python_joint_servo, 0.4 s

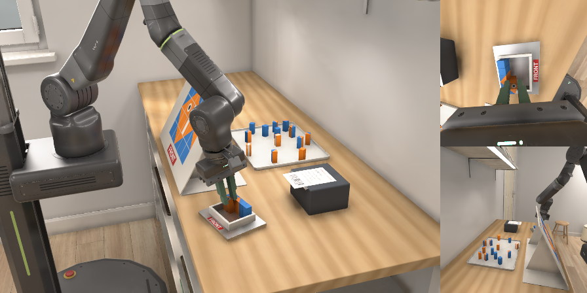R joints 45 49 85 14 42 -161, 413 -389 62, 17 6 -98, -95 -27 -18, 15. Torso joints 478. Base. Camera 163 -1298 650, 23 87 -43, 96 -27 -3
arm.servo_j([0.780, 0.850, 1.487, 0.243, 0.733, -2.802])
arm.gripper.move(0.015)
torso.move(0.478)
base.move(0.000, 0.000, 0.000)

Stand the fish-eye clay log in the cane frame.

arm.servo_j([0.782, 0.854, 1.487, 0.244, 0.730, -2.804])
arm.gripper.move(0.031)
